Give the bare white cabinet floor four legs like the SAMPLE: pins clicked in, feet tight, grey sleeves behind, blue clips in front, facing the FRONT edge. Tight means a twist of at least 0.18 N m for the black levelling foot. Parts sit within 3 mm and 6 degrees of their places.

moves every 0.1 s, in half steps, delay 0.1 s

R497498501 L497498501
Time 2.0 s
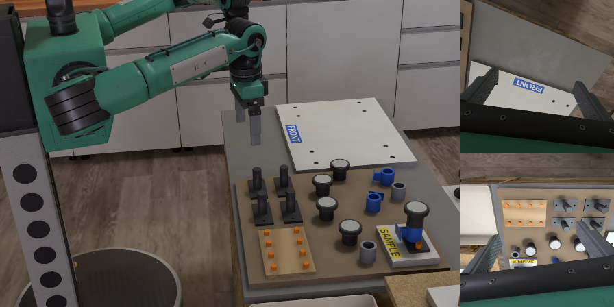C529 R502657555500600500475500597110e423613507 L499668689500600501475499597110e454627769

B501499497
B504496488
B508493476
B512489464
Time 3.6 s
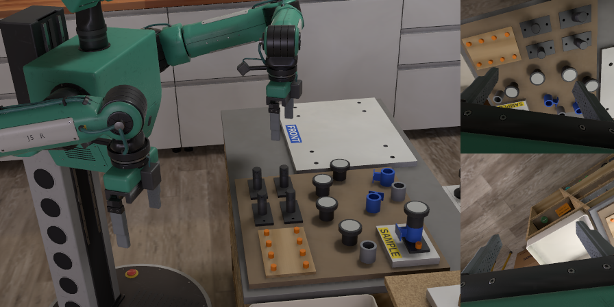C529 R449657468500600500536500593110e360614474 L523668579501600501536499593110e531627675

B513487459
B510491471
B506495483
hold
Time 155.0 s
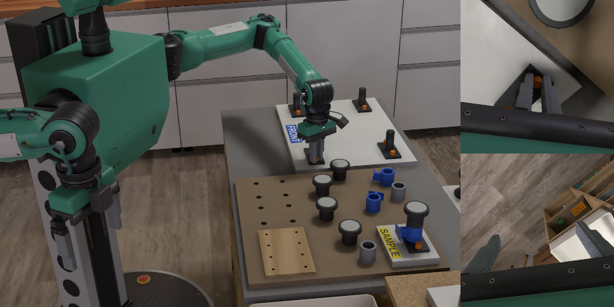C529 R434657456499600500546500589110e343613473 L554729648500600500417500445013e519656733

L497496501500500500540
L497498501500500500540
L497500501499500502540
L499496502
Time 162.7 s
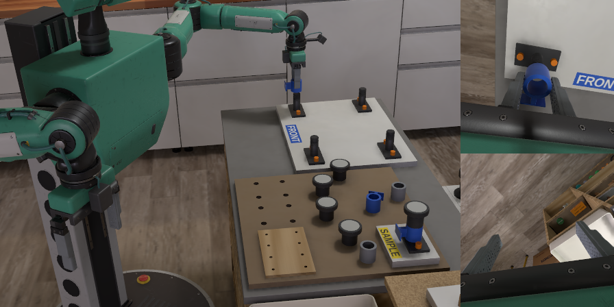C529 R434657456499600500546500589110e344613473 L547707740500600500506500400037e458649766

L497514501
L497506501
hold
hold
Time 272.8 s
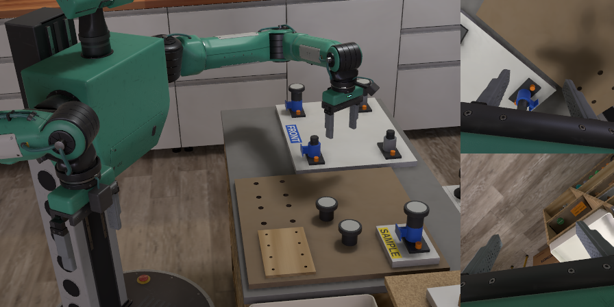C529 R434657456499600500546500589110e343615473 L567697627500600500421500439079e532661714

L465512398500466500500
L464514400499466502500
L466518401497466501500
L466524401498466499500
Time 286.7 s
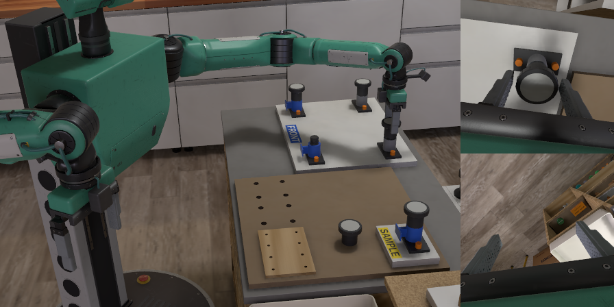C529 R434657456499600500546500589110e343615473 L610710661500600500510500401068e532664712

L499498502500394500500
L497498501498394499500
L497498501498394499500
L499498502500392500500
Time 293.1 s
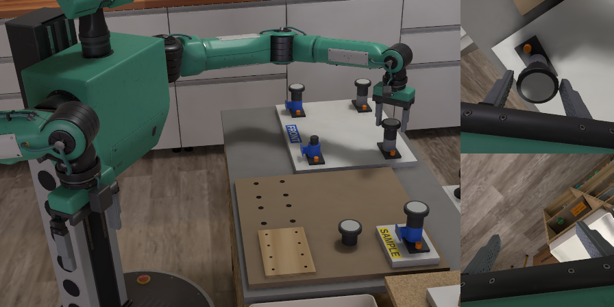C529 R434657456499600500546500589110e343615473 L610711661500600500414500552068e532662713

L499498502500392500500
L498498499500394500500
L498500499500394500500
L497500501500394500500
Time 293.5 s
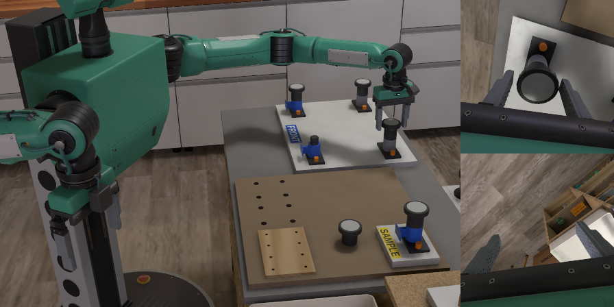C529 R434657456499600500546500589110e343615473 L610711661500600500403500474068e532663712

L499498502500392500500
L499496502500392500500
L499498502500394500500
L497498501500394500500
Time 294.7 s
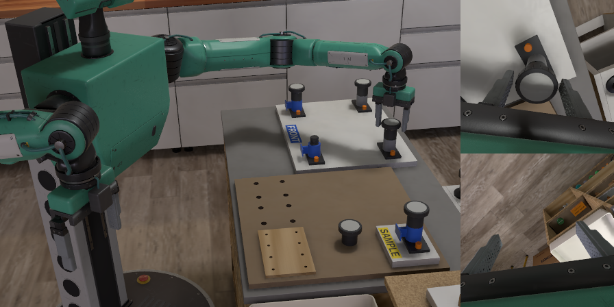C529 R434657456499600500546500589110e343615473 L610711661500600500589500455068e532665712

L498498499500394500500
L497498501500394500500
L497498501500392500500
L497500501500400500500
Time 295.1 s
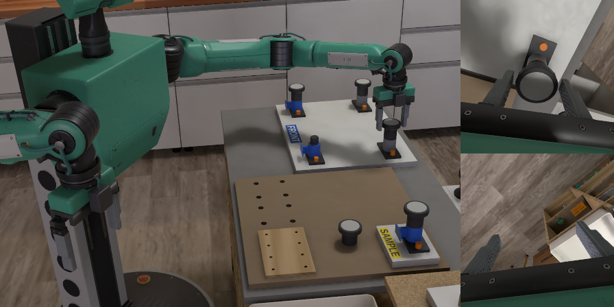C529 R434657456499600500546500589110e343615473 L610711661500600500594500533068e532666712

L498498499499438502500
hold
L499498502
hold
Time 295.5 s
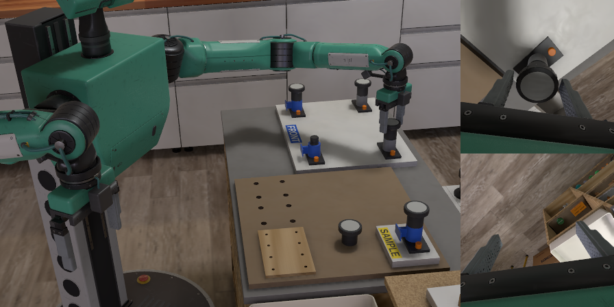C529 R434657456499600500546500589110e343615473 L610711661500600500576500566068e532667711

L499498502499500497476
hold
L497498501500500500500
hold
L497500501500508500500
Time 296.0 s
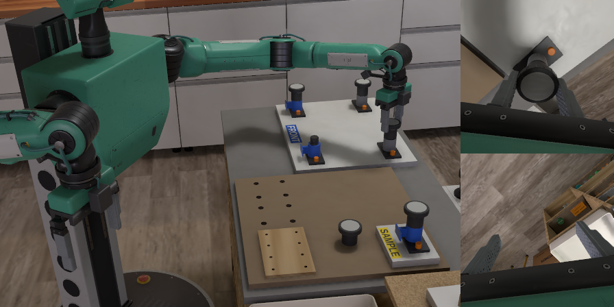C529 R434657456500600500546500589110e343615473 L610711661500600500575500566054e532667712

L497500501500544500500
L497500501500582500500
L499500502502600501500
L499500502502602501500
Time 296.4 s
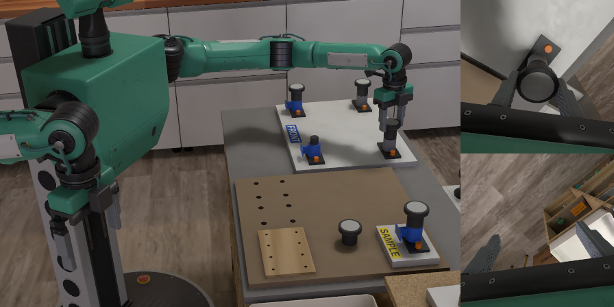C529 R434657456500600500546500589110e343615473 L610711661501600500592500538054e532667712

L499500502500602500500
L499500502501604498500
L499500502501604498500
L499500502501602498500
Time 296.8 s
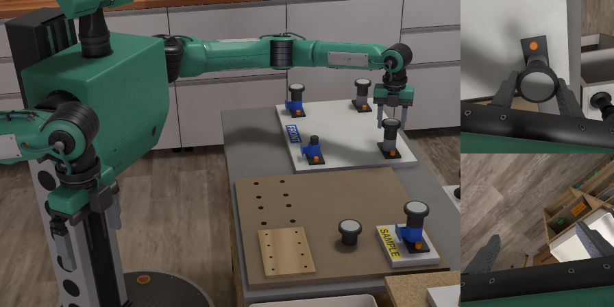C529 R434657456500600500546500589110e343615473 L610711661500600499593500463054e532666712

L499500502501602498500
L499500502501604498500
L501500503501604498500
L502500501501604498500
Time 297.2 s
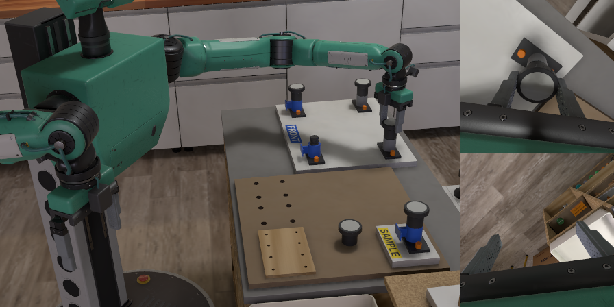C529 R434657456500600500546500589110e343615473 L610711661500600500540500408054e532665712

L500500500501602498500
L499500502501604498500
L499500502499604497500
L499500502498602499500
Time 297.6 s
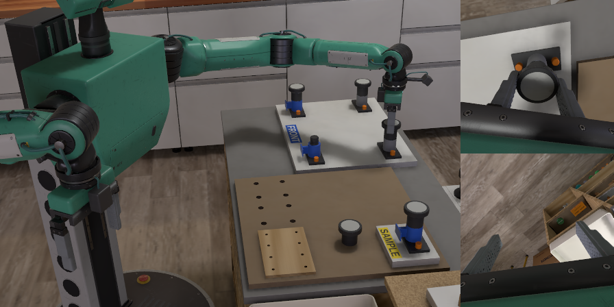C529 R434657456500600500546500589110e343615473 L610711661500600500464500407054e532664712

L500500500501604498500
L500500500501604498500
L500500500499604497500
L500500500498602499500
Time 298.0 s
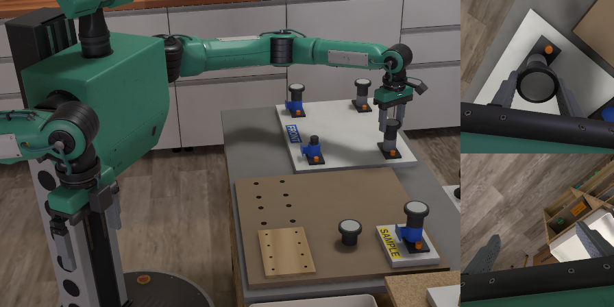C529 R434657456500600500546500589110e343615473 L610711661500600500409500459054e532664712

L500500500499604497500
L500500500499604497500
L498500499498602499500
L498500499498602499500
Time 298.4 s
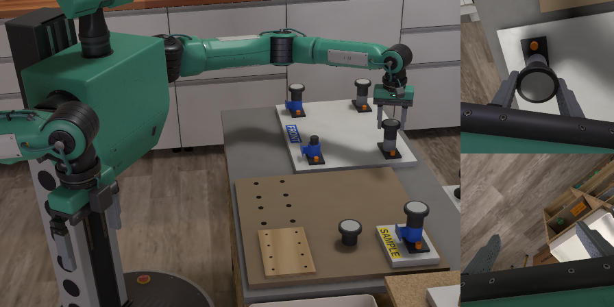C529 R434657456500600500546500589110e343615473 L610711661500600500406500535054e532663712

L498500499498604499500e503488499
L497500501498604499500
L497500501498604499500
L498500499500604500500
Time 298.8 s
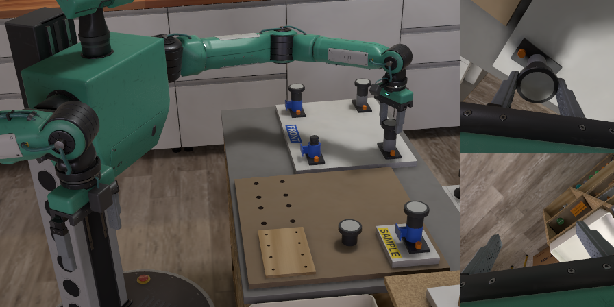C529 R434657456500600500546500589110e343615473 L610711661500600500458500591054e532661713

L500500500500604500500
L499500502497596501500
L497500501497560501500
L497500501
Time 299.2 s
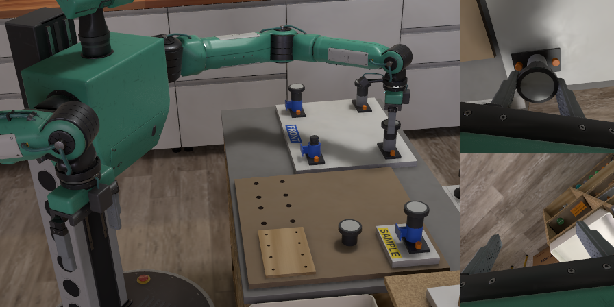C529 R434657456499600500546500589110e343615473 L610711661500600500532500595054e532661713

hold
hold
L497500501500492500514
L497500501500482500500
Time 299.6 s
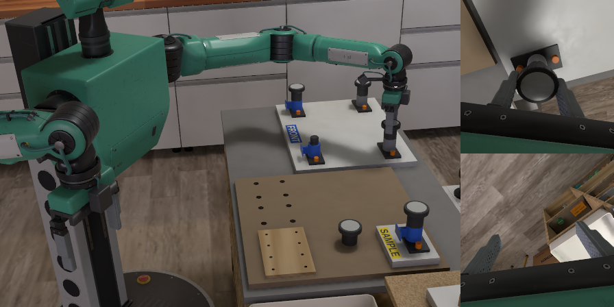C529 R434657456500600500546500589110e343615473 L610711661500600500541500591054e532661713

L497498501498472499500
L499498502498460499500
L499498502499434502500
L497498501499410502500
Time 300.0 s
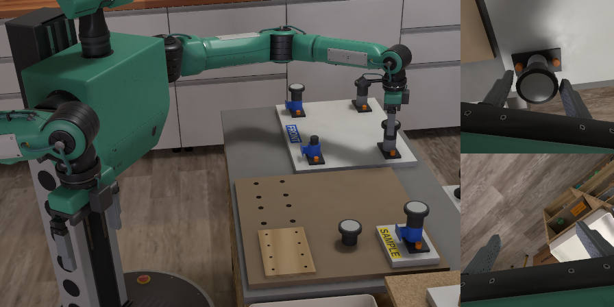C529 R434657456499600500546500589110e343615473 L610712661501600500521500598068e532661713

L498498499500400500500
L499498502500398500500
L499498502500396500500
L497498501500396500500
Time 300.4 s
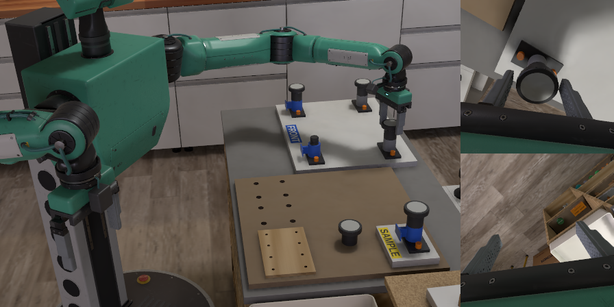C529 R434657456499600500546500589110e343615473 L610712661500600500452500588068e532662713

L498498499500398500500
L497498501500398500500
L499498502500398500500
L499498502500404500500
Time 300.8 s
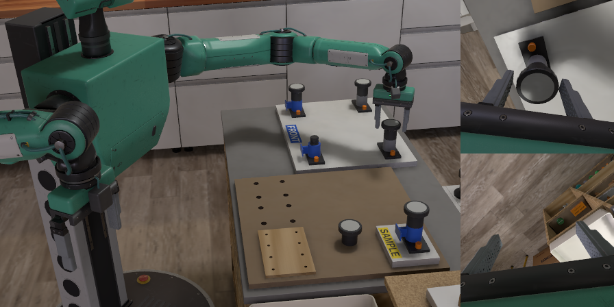C529 R434657456499600500546500589110e343615473 L610712661500600500404500529068e532663713

L499498502500440500500
L499498502498478499500
hold
L497498501
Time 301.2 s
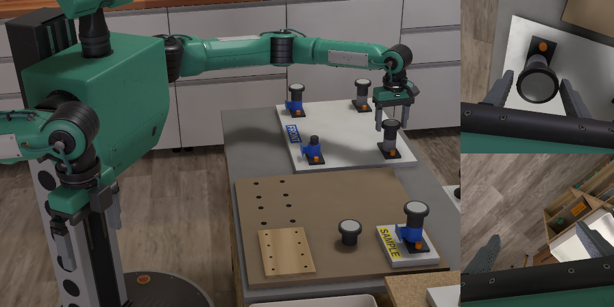C529 R434657456499600500546500589110e343615473 L610712661500600500402500483068e532663713

L497498501500500500476
hold
hold
hold
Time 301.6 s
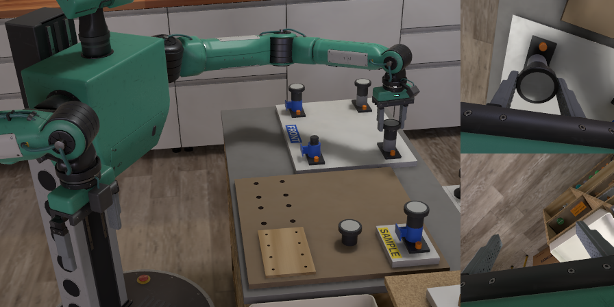C529 R434657456500600500546500589110e343615473 L610712661500600500402500482055e532663713

L498498499500506500500
L498498499500536500500
L499498502501566498500
L499498502500580500500
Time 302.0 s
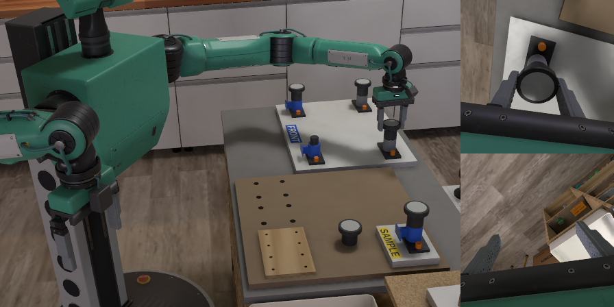C529 R434657456499600500546500589110e343615473 L610712661500600500400500493055e532663713

L499498502500582500500
L497498501501582498500
L497498501501578498500
L499498502500560500500
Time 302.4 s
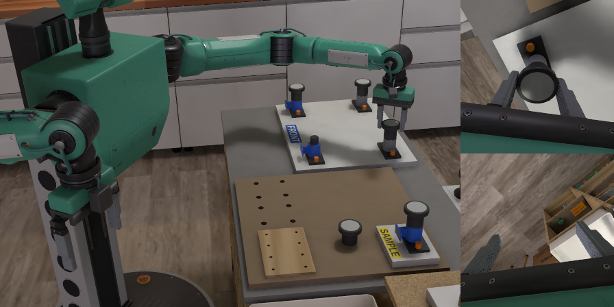C529 R434657456499600500546500589110e343615473 L610712661500600500414500552055e532663713

L499498502500540500500
L497498501500532500500
L497498501500530500500
L497498501500530500500
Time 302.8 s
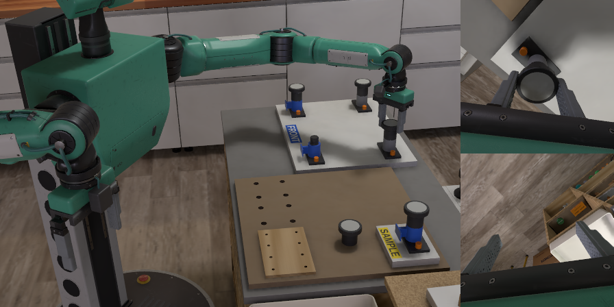C529 R434657456499600500546500589110e343615473 L610712661500600500438500579055e532663713

L497498501500530500500
L497498501500530500500
L499498502500528500500
L499498502500528500500
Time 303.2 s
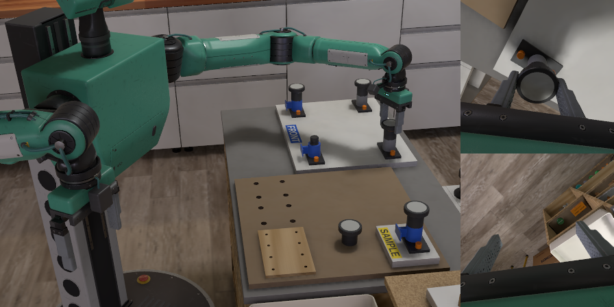C529 R434657456499600500546500589110e343615473 L610712661500600500458500591055e532662713

L497498501500528500500
L499498502500498500500
hold
hold
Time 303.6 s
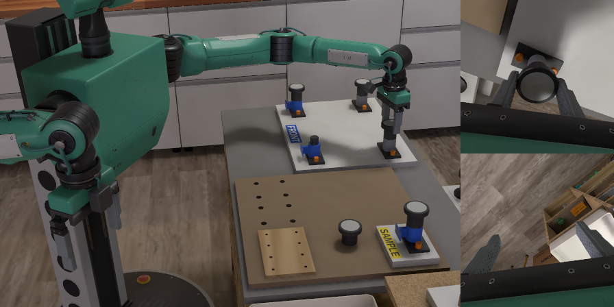C529 R434657456499600500546500589110e343615473 L610712661500600500469500595055e532662713

L497498501
hold
L497498501500498500524
hold
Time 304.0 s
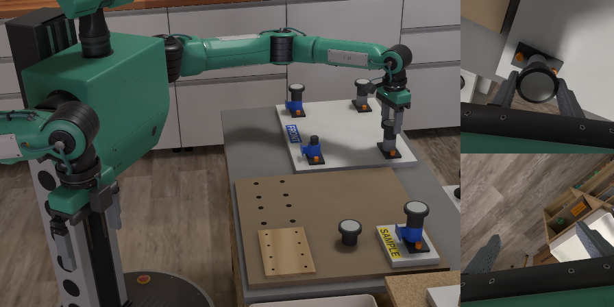C529 R434657456499600500546500589110e343615473 L610712661500600500467500595055e532662713

L499496502
L499494502
L498494499
L498482499
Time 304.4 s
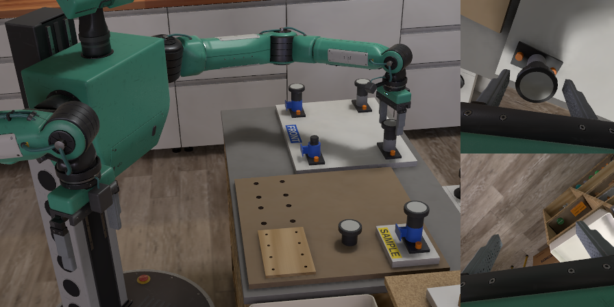C529 R434657456499600500546500589110e343615473 L610711661500600500467500594079e532662713

L498462499500498500500
L491446483500486500500
L480440462500470500500
L470452435500458500500
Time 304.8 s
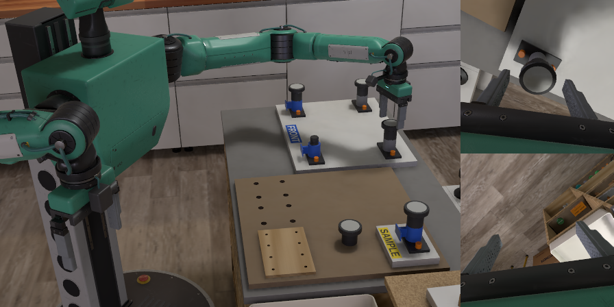C529 R434657456499600500546500589110e343615473 L609704660500600500462500593079e533660712

L460472416500452500500
L456490407500450500500
L457496405500450500500
L455498404499450502500
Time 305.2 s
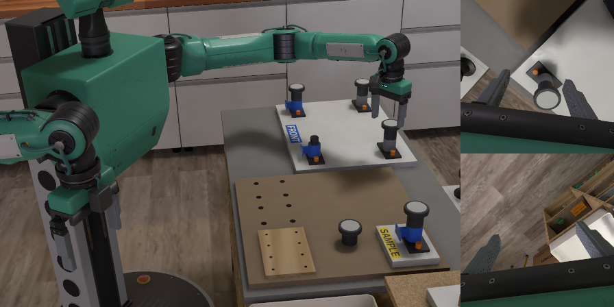C529 R434657456499600500546500589110e343615473 L602698643500600500434500575079e536659707

L454498406497450501500
L456500407498450499500
L456500407500450500500
L455500404500450500500
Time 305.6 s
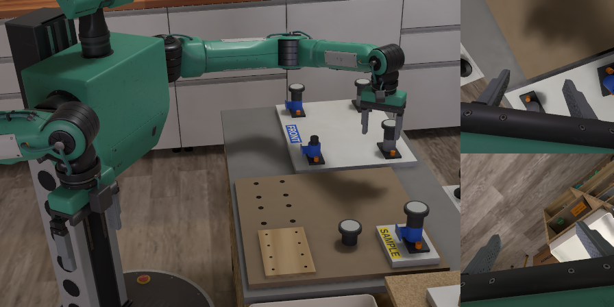C529 R434657456499600500546500589110e343615473 L592698622500600500411500545079e539661696

L457498405500448500500
L456500407499448502500
L456502407499450502500
L456506407500450500500
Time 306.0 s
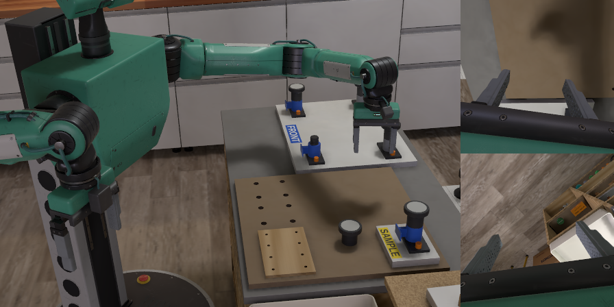C529 R434657456499600500546500589110e343615473 L583698600500600500400500508079e542663682

L456508407500450500500
L458512408498450499500
L458516408498450499500
L457520409500450500500
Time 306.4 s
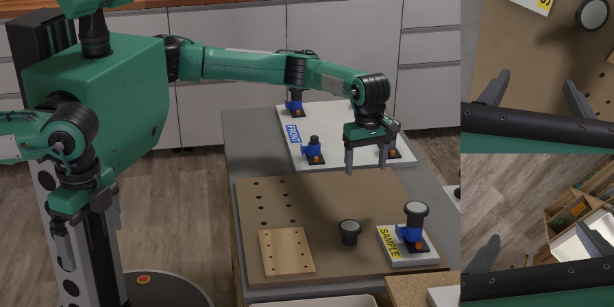C529 R434657456499600500546500589110e343615473 L574700579500600500404500471079e543665665

L457524412500450500500
L462530420500454500500
L467538431498458499500
L476540452498466499500
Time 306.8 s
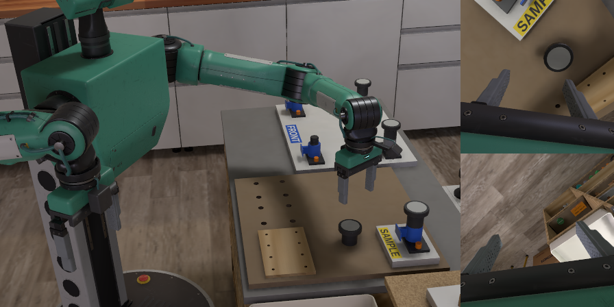C529 R434657456500600500546500589110e343615473 L565706560500600501421500438079e541668648

L484536475500474500500
L494520490500486500500
L498506499
hold
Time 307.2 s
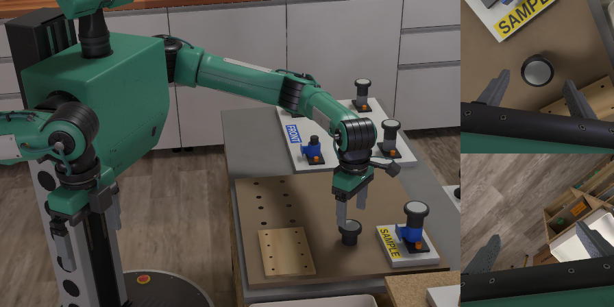C529 R434657456500600500546500589110e343615473 L562713552500600501435501424079e539672641

hold
L498514503
L495532504
L495540504
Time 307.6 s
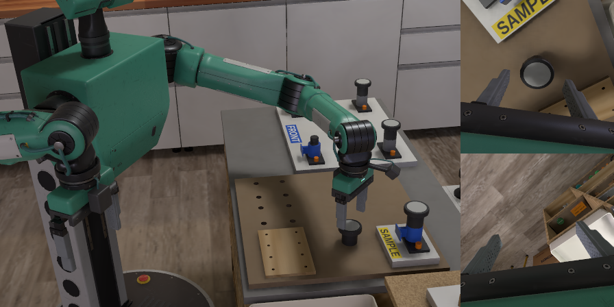C529 R434657456500600500546500589110e343615473 L561716552500600501435501424079e539673642

L498538503498500499500
L498530503
L498520503
L499508502
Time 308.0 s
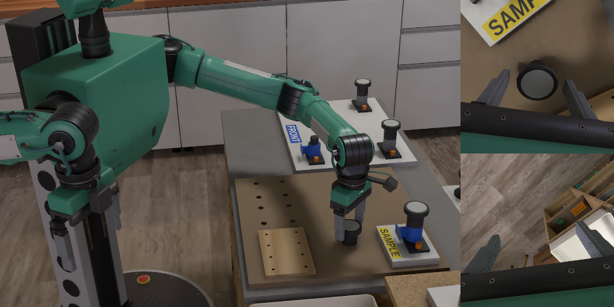C529 R434657456500600500546500589110e343615473 L561723552500600500435500424079e538677643

L499502502
hold
hold
L499498502499500502465
hold
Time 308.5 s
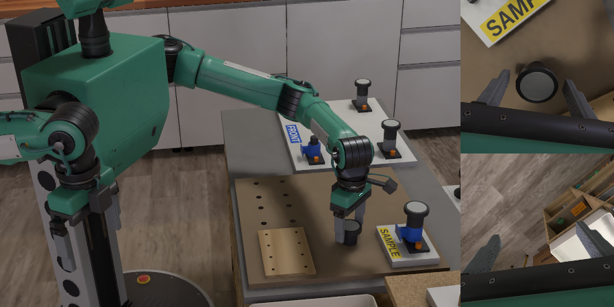C529 R434657456500600500546500589110e343615473 L561724552500600500435500424079e538678643

hold
hold
hold
hold
L500486504500496500500
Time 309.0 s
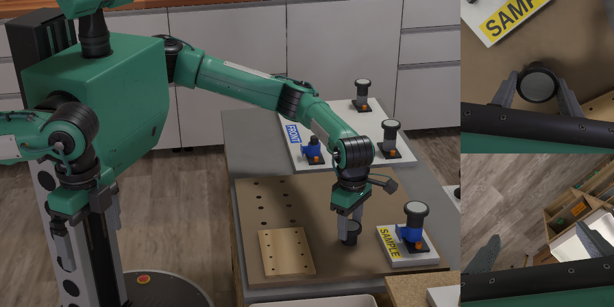C529 R434657456500600500546500589110e343615473 L561724552500600500435500424055e538678643

L501466507500488500500
L498444520500474500500
L496430539500456500500
L495428563500444500500
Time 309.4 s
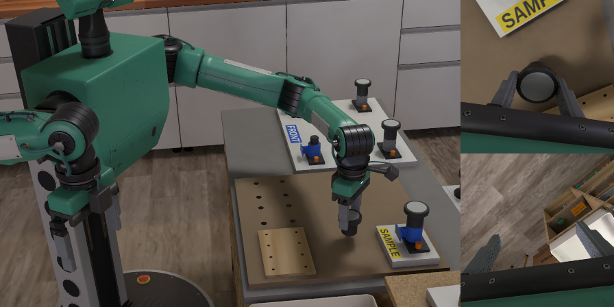C529 R434657456500600500546500589110e343615473 L561716555500600500447500415055e539675644

L493436583500440500500e519470572
L491448594502438501500e518456590
L492458601501438503500e514456595
L491468603501438503500e505474594
